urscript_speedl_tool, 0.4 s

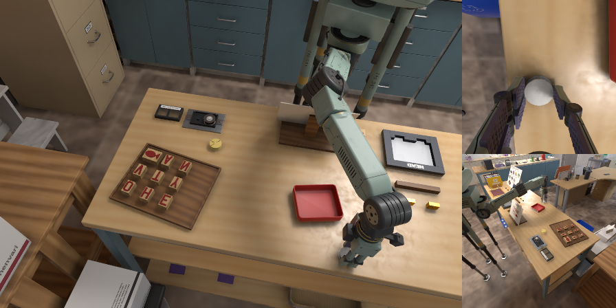R 332 846 306, 0 100 0, 19 0 98, 39. Base. Camera 873, 2 80 60, 100 -2 0

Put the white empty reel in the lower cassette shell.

speedl(in_tool([0.001, 0.000, -0.013, 0.00, 0.00, 0.00]), a=5)
rq_move(255)
set_base([0.000, 0.000, 0.000])
